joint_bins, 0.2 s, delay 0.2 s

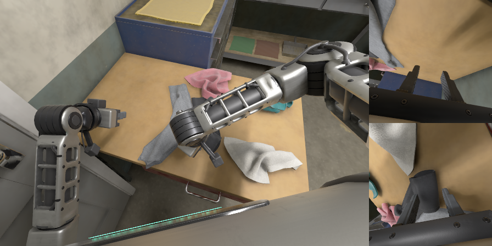R joints 69 24 -110 116 47 -97 62, 335 -124 851, 26 -34 -91, -55 72 -42, 50. L joints 2 5 -9 119 12 -81 -7, 460 146 906, 60 -23 -77, 35 94 0, 46. Torso joints 480. Base. Head -12 57. Camera 108 -14 1339, 53 -11 -84, -20 -98 0

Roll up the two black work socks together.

126 129 126 125 125 132 126 115 128 128 128 128 128 128 128 107 128 128 128 128 128 128
